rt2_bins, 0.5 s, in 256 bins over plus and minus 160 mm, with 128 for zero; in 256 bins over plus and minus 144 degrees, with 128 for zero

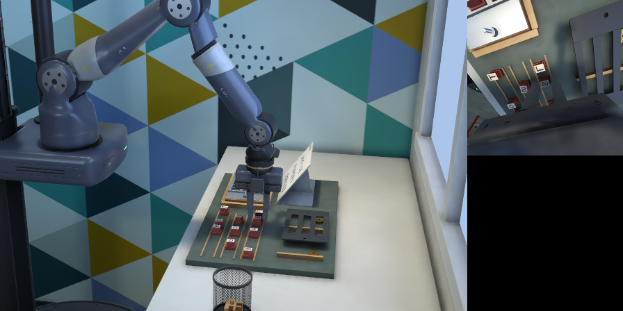R 552 -29 45, -1 1 -100, 100 0 -1, 25. Base. Camera 736 -1555 785, -15 92 -36, 99 17 2

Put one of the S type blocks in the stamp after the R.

0 128 128 123 128 128 128 196 128 128 128
